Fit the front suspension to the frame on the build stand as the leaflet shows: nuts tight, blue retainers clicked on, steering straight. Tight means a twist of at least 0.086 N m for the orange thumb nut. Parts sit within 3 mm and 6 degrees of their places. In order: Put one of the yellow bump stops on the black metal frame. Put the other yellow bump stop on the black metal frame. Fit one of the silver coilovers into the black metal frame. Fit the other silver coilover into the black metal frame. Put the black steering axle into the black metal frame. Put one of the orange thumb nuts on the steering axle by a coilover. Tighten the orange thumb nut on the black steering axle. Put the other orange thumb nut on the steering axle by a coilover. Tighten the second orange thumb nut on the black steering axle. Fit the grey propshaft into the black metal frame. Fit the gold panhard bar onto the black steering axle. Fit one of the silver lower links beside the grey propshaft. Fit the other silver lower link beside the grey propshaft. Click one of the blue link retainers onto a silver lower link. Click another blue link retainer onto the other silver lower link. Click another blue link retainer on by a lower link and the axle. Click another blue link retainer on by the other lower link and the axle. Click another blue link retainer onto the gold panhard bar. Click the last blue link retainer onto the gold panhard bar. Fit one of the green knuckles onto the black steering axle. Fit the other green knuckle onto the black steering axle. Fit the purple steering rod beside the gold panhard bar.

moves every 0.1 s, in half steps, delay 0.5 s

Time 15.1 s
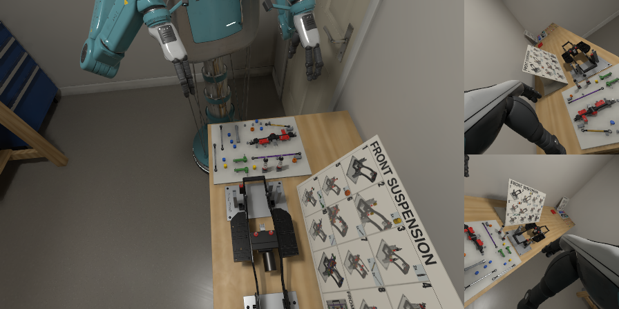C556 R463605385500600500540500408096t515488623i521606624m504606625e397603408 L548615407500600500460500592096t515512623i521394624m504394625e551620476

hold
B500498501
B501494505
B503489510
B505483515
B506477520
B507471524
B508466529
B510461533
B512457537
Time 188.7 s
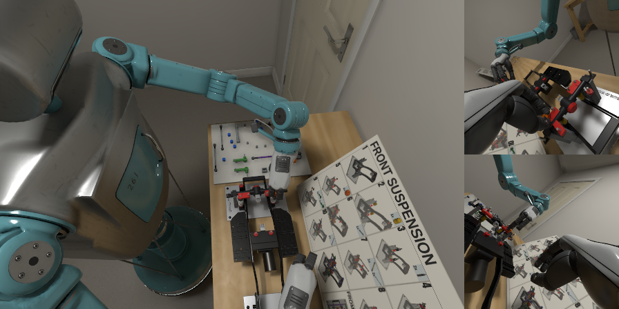C556 R535647272536582544531445578012t515533624i521560625m504560625e448648226 L525655323501600497513502599000t513465625i522446625m506456571e486625399

Lt503505499i496494500
Lt510506500i491493501
Lt512506500i489495500
Lt510501500i493499500
Lt505495499i497506499
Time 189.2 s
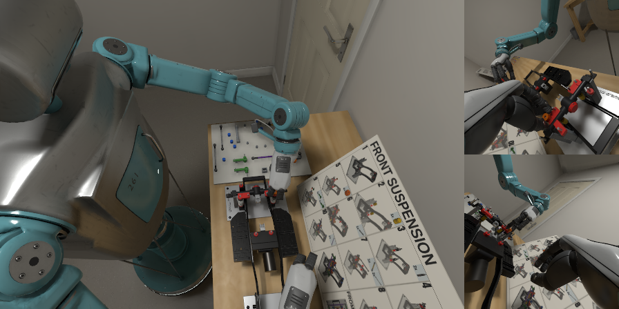C556 R535647272536582544531445578012t515533624i521560625m504560625e448648226 L525655322501600497513503599000t503465625i527445625m506456571e486625399

Lt502489498i500511498
Lt500488498i501512498
Lt498490498
Li502510497
Lt498490497i503510496
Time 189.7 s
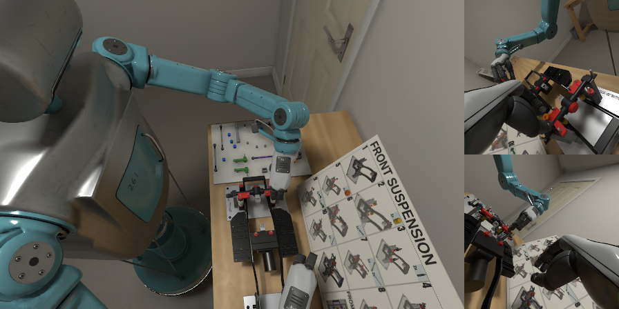C556 R535647272536582544531445578012t515533624i521560625m504560625e448648226 L525655322501600497513503599009t516470625i516438626m506456571e486625399

Lt497489497
Li504510497
Lt496488498i503511497
Lt497487498i503511497
Li501510497
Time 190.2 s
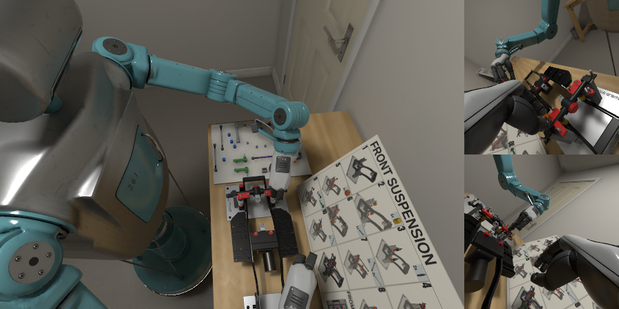C556 R535647272536582544531445578012t515533624i521560625m504560625e448648226 L525655322501600497513503599003t515467625i516443626m506456571e486625399

hold
Lt492498499i504499500
Lt489500499i505497500
Lt491501499i504496500
Lt499503499i499494500
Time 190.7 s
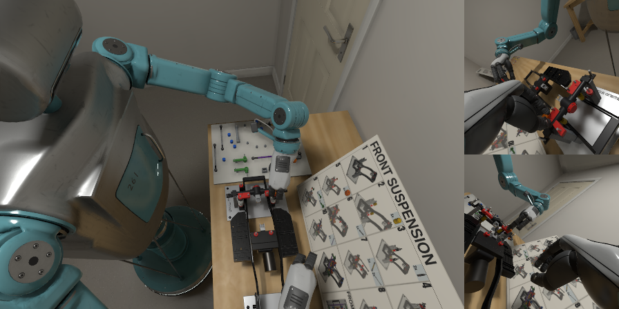C556 R535647272536582544531445578012t515533624i521560625m504560625e448648226 L525655323501600497513503599000t512465626i522446625m506456571e486625399

Lt508506499i493494500
Lt512506500i489494500
Lt511503500i491498500
Lt506498500i495503500
Lt503491499i499509499
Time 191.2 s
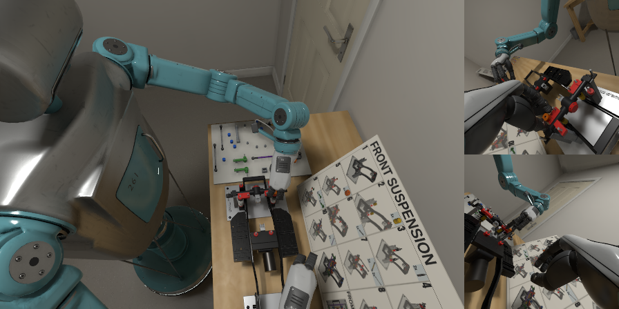C556 R535647271536582544531445578012t515533624i521560625m504560625e448648226 L525655322501600497513503599000t503465625i527444625m506456571e486625399

Lt501488498i501512498
Lt498490498i501511498
Lt498490498i502510497
Lt498490497
Lt498490497i503510496
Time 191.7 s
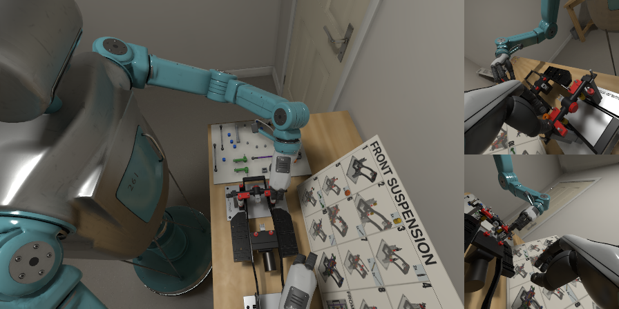C556 R535647272536582544531445578012t515533624i521560625m504560625e448648226 L525655322501600497513503599007t516469625i516440626m506456571e486625399

Lt497489497i503510496
Lt497488498i504511497
Lt497488498i504511497
Lt497487498i503512497
hold
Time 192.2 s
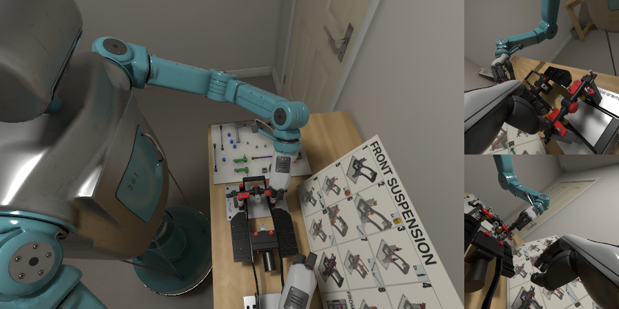C556 R535647272536582544531445578012t515533624i521560625m504560625e448648226 L525655322501600497513503599003t515467625i516443626m506456571e486625399

Lt499491498i500506498
Lt495495498i501501499
Lt491500499i504496500
Lt490501499i504495501
Lt495503499i501494501
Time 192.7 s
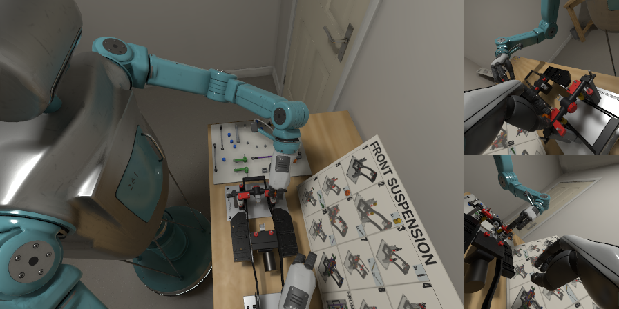C556 R535647272536582543531445578012t515533624i521560625m504560625e448648226 L525655323501600497513502599000t513465626i523447626m506456571e486625399

Lt504505499i495493500
Lt510506500i490494500
Lt510505500i490496500
Lt500499500i500500501m500500501
Lt502499500i497498500m500501503
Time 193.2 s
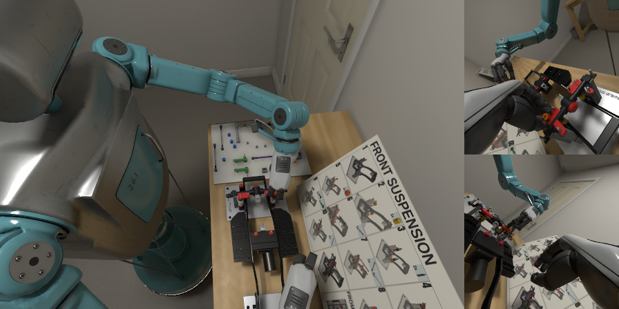C556 R535647272536582544531445578012t515533624i521560625m504560625e448648226 L525655322501600497513503599000t504465625i527445626m506456571e486625399

Lt502499499m500501504
Lt504499499i497499499
L500502500t502503499i498497499m500500501
Lt501503500
hold
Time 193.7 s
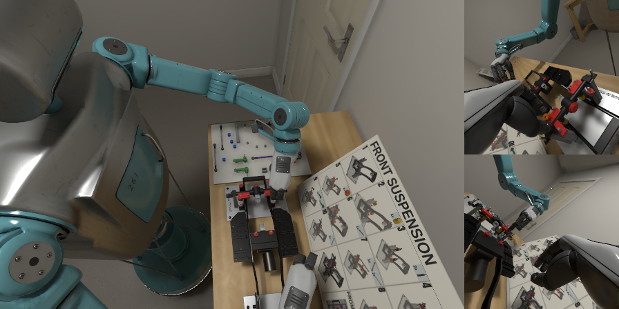C556 R535647272536582544531445578012t515533624i521560625m504560625e448648226 L525655322501600497513503599008t512470625i519438626m506456571e486625399

hold
hold
hold
L500502500
hold
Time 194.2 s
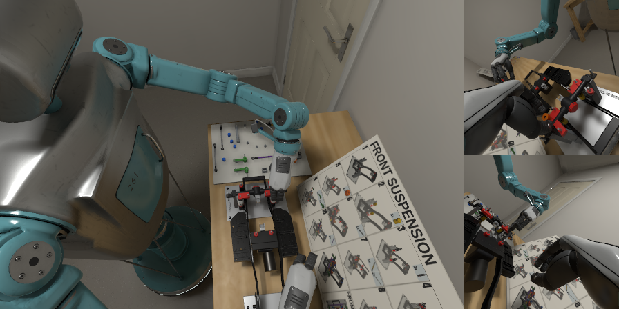C556 R535647272536582544531445578012t515533624i521560625m504560625e448648226 L525655322501600497513503599011t515472624i515435625m506457574e486625399

hold
L500502500
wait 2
L500502500
hold
L500502500
hold
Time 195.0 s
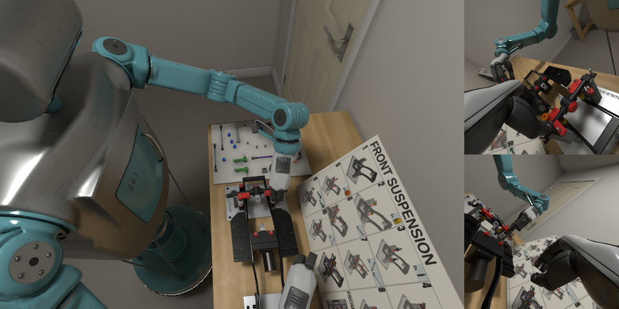C556 R535647272536582544531445578012t515533624i521560625m504560625e448648226 L525656322501600497513503599012t515472624i515435625m506457574e486625399

L500502500
hold
L500502500
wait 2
L500500500
L500498500
L500496500
L500496500
L500496500
L500496500
hold
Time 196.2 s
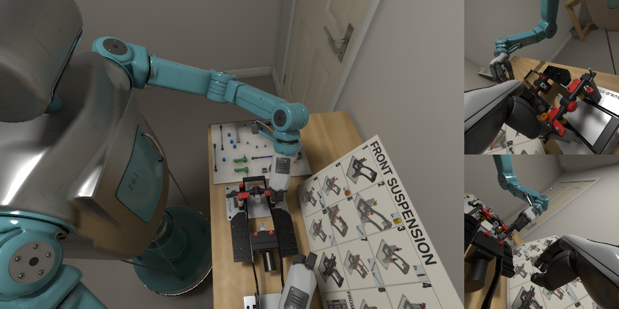C556 R535647272536582544531445578012t515533624i521560625m504560625e448648226 L525656322501600497513503599011t515472624i515435625m506457574e486625399

hold
hold
Lt500495500i500503500
hold
Lt500495500i500503500
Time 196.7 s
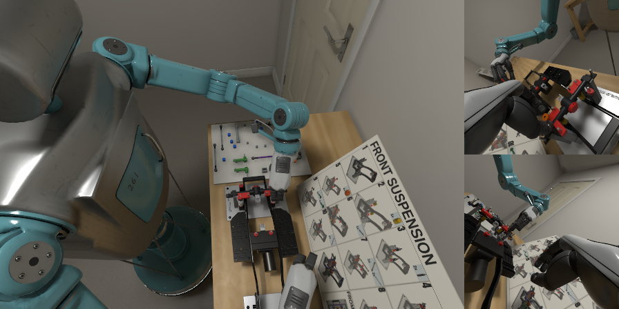C556 R535647272536582544531445578012t515533624i521560625m504560625e448648226 L525655322501600497513503599012t515472624i515435625m506457574e486625399

Lt500496500i500504500
Lt500501500
Li500504500
Li501504501
hold
Li500503500
Lt500495499i500504498m500500499
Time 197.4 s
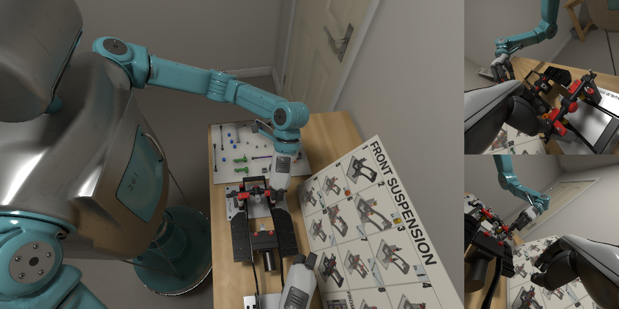C556 R535647272536582544531445578012t515533624i521560625m504560625e448648226 L525655322501600497513503599006t515468624i516438625m506457574e486625399

Lt501490497i501508496m500500497
Lt501487496i502511495
Lm500500497
Lt501489497m500500497
Lm500500497
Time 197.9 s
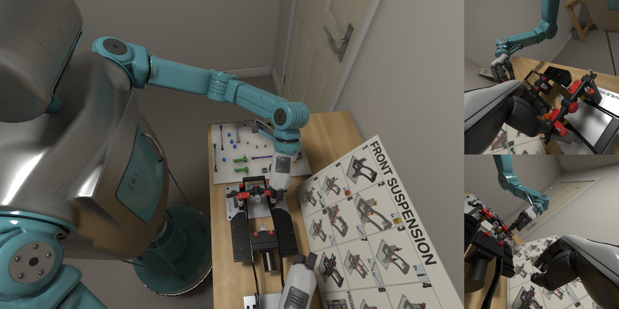C556 R535647272536582544531445578012t515533624i521560625m504560625e448648226 L525655322501600497513503599005t515469624i516442626m506457574e486625399

Lm500500497
hold
Lm500500497
hold
hold
L500498500500508500500m500500497
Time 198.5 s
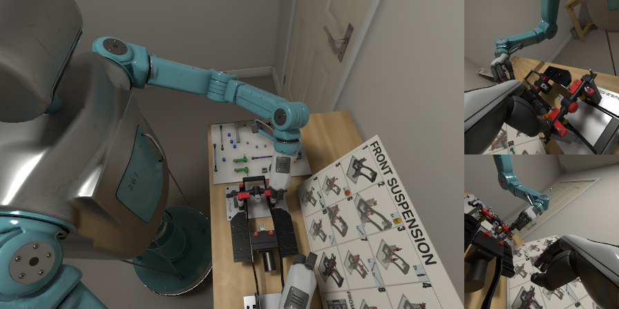C556 R535647272536582544531445578012t515533624i521560625m504560625e448648226 L525655322501600497513503599002t515467624i516443625m507456569e486625399

L500498500500520500500
L500500500500528500500
L500500500499532498500m500499498
L500500500501532497500
L500500500502532499500
L500498500500532500500
L500498500500532500500t498491497i502509497
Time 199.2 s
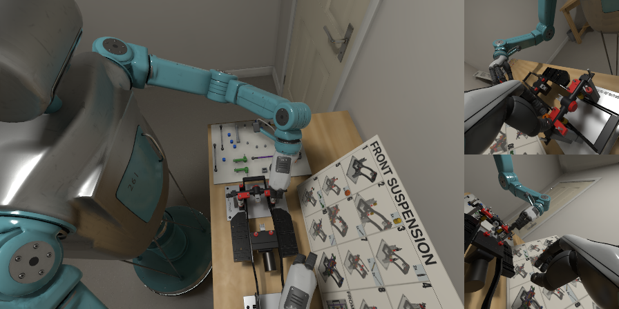C556 R535647272536582544531445578012t515533624i521560625m504560625e448648226 L525655322501600497519503598002t516467624i516443625m507456564e487624398

L500500500501532497500t497495499i501506499
L500500500501532497500t497497499i501504499m500500501
L502500499500532500500t497495499i501505499m500500502
L502500499500530500500t497494498i501507498
L500500500502530499500t497492498i501508497m499500500
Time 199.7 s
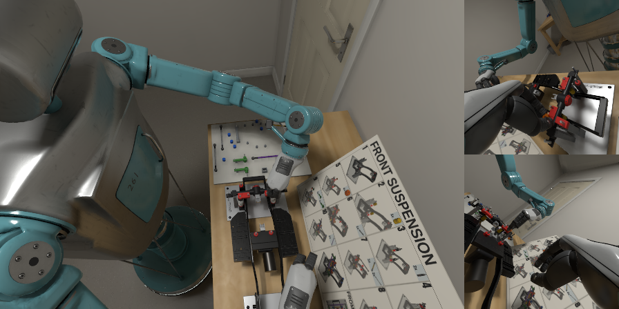C556 R535647272536582544531445578012t515533624i521560625m504560625e448648226 L525655322501600497547502588003t517467624i516443625m507455563e489621391

L500500500501532497500t497491497i501509496m500500499
L499500498501532497500t497490497i502510496
L500500500500492500500i502510496
L502500499t496490497
hold
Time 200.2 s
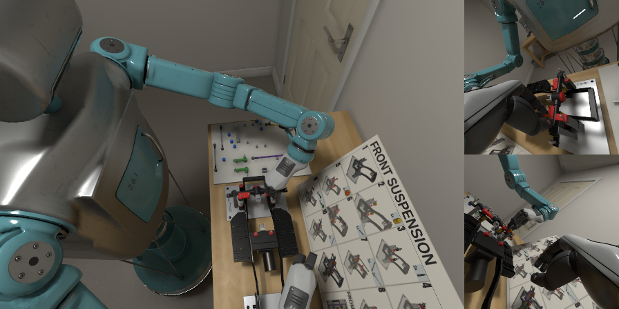C556 R535647272536582543531445578012t515533624i521560625m504560625e448648226 L525655323500600497570502571003t517467624i517443625m507455564e492616384

Li501510497
hold
L500500500500500500500t498494498i500506498
Lt499498499i500501499
Lt500501500i500499500
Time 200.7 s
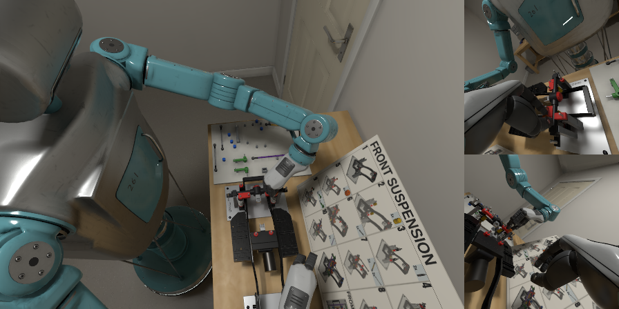C556 R535647272536582544531445578012t515533624i521560625m504560625e448648226 L525655323501600497576501565001t517465624i517444625m507455563e492615381

Lt500502500i500498500
Lt500502500i500498500
Lt500502500i500497500
Lt500502500i500497500
hold
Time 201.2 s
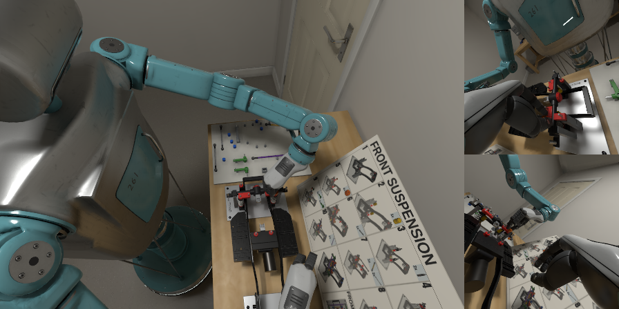C556 R535647272536582544531445578012t515533624i521560625m504560625e448648226 L524655323500600497576502565002t516466624i517444625m507455563e492615382

hold
Li500498500m500501503
Lt499501500i499497500m500500504
Lm500503506
Lm500501507
Li499499500
hold
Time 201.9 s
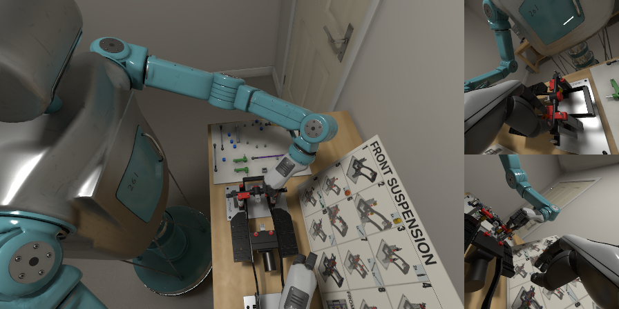C556 R535647272536582544531445578012t515533624i521560625m504560625e448648226 L525655323501600497576501565007t517469624i517440625m507455563e492615381

Lm499500502
L501500497500484500500m499500502
L501500497500462500500
L502500499499448503500m500499501
L502500499499444503500m500499501
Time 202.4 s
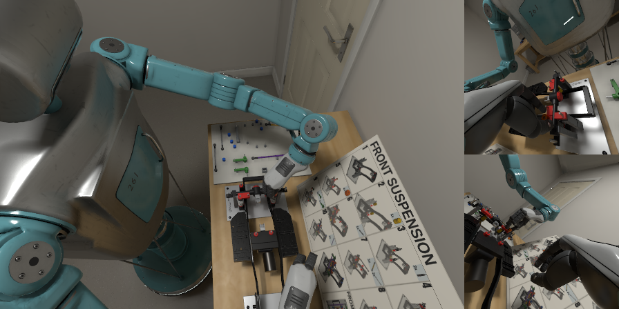C556 R535647272536582544531445578012t515533624i521560625m504560625e448648226 L525655323501600497576501565008t516470624i516436625m507457572e492615381

L500500500499444503500
L500500500498442501500
L500502500498442501500
L500500500499442503500
L499500498499442503500
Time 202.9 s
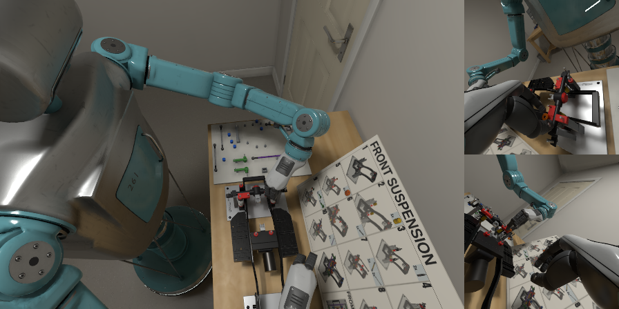C556 R535647272536582544531445578012t515533624i521560625m504560625e448648226 L525655323500600497555502584009t516470624i515436625m506457574e490619387

L499500498498454501500
L500500500500478500500
L501500502500494500500
hold
L499500498
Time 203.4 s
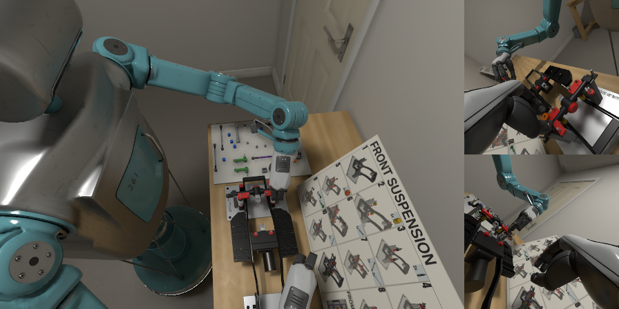C556 R535647272536582544531445578012t515533624i521560625m504560625e448648226 L525655322501600497505503600009t516470624i515436625m506456574e486626399

hold
hold
hold
Lt499496500i500503500
hold
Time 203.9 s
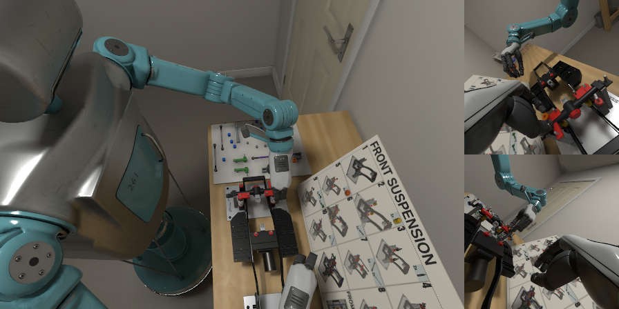C556 R535647272536582544531445578012t515533624i521560625m504560625e448648226 L525655322501600497489503599009t516470624i515436625m506456574e484629402

hold
Lt500501500i500503500
Li500503500
hold
Lt500501500i500503500
Li500504500
Li500502500
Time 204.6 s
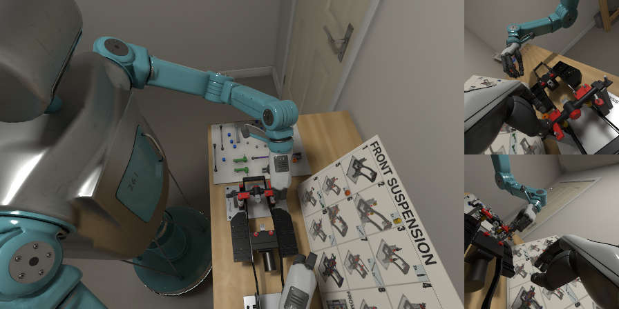C556 R535647272536582544531445578012t515533624i521560625m504560625e448648226 L525655322501600497490503599005t515468624i516439625m506456574e484629402

Lt500496499i500502499m500500499
Lt501493499i501504498m500500497
Lt501494499i501503499
Li501504499m500500497
Lt500495499m500500497
Lm500500497
Lt500494499i500505499m500500497
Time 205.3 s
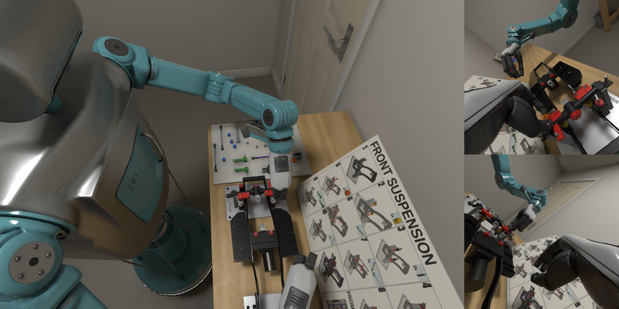C556 R535647272536582544531445578012t515533624i521560625m504560625e448648226 L525655322501600497490503599005t515469624i516442625m506456574e484629402

Lm500500497
Lt500493498i500506498m500500497
Li501506498m500500497
hold
Li501506498m500499498
hold
Lt501492498i501507498m500499498
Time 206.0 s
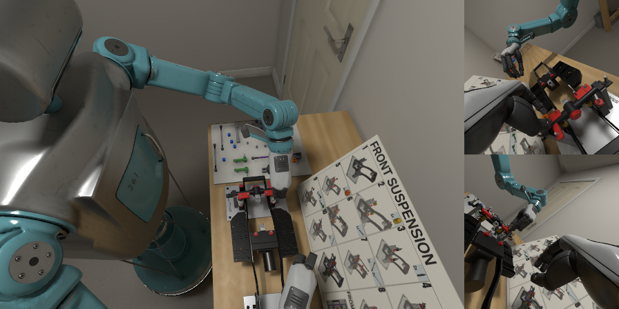C556 R535647272536582544531445578012t515533624i521560625m504560625e448648226 L525655322501600497490503599004t515468624i516442625m506456568e484629402

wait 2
L500500500500504500500
L500500500500512500500i501508497
L502500499500518500500t500491498
L502500499500520500500
L500500500500520500500
L500500500502520499500
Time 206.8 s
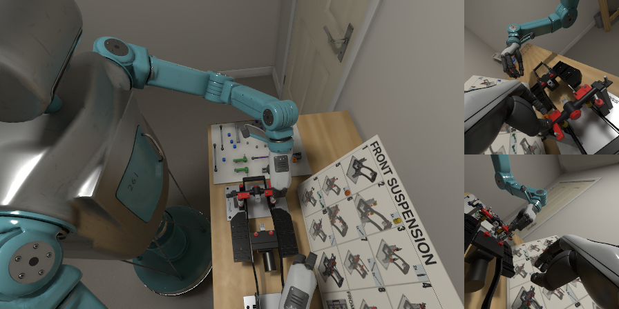C556 R535647272536582544531445578012t515533624i521560625m504560625e448648226 L525655322501600497490503599004t515467624i516443625m506455563e484629402

L500500500502520499500t500493498i501507498m500500499
L500500500500518500500t500495499i501504499m500501500
L500500500500518500500m500501501
L500500500500520500500i501505498m500501502
L500502500500520500500m500500502
